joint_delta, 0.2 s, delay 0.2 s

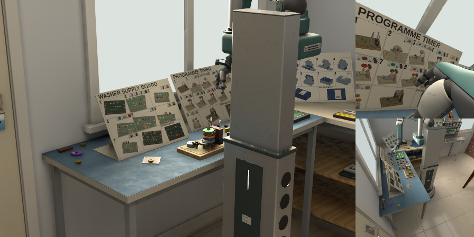R joints -70 65 109 -32 16, 216 496 981, -15 9 -99, 55 84 0, 53, tips 15 1 125, 15 94 125, 6 44 74. Torso joints 942. Base. Camera -1638 -1173 1625, 65 69 -31, 73 -69 -1

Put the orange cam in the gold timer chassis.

R500500500500500499t500500500i500500500m500500500 B626500503
